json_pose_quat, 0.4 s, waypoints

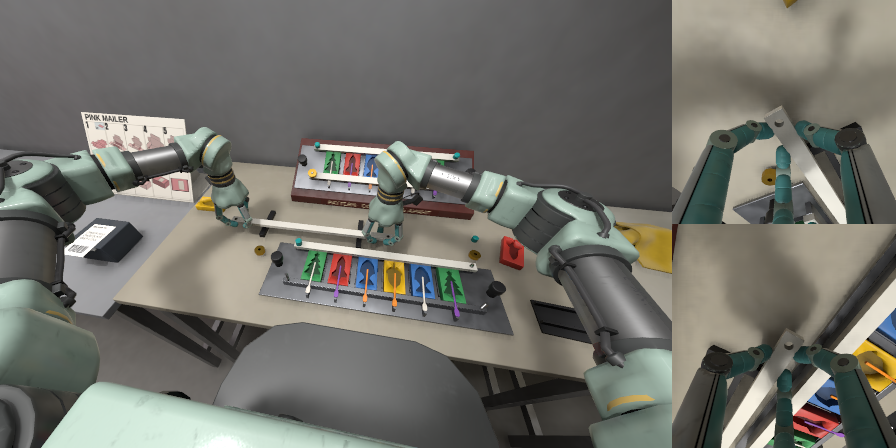R 531 -44 46, 0 0 -100, -100 0 0, 26, tips 0 -24 146, 17 10 145, -17 10 146. L 528 376 46, 0 0 -100, 100 1 0, 26, tips 0 23 146, 17 -11 145, -17 -11 145. Base. Camera 106 15 540, 67 11 -73, 16 -99 0
{"right": {"position": [0.531, -0.044, 0.046], "rotation": [0.001, -0.708, 0.706, -0.001], "gripper": 0.026, "thumb": [0.000, -0.024, 0.146], "index": [0.017, 0.010, 0.145], "middle": [-0.017, 0.010, 0.146]}, "left": {"position": [0.528, 0.376, 0.046], "rotation": [0.001, -0.704, -0.710, -0.001], "gripper": 0.026, "thumb": [0.000, 0.023, 0.146], "index": [0.017, -0.011, 0.145], "middle": [-0.017, -0.011, 0.145]}, "base": [0.000, 0.000, 0.000]}

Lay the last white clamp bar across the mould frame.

{"right": {"position": [0.514, -0.068, 0.080], "gripper": 0.010, "thumb": [0.000, -0.015, 0.142], "index": [0.014, 0.004, 0.143], "middle": [-0.014, 0.003, 0.143]}, "left": {"position": [0.511, 0.352, 0.080], "gripper": 0.010, "thumb": [0.000, 0.013, 0.142], "index": [0.014, -0.004, 0.143], "middle": [-0.014, -0.005, 0.143]}}
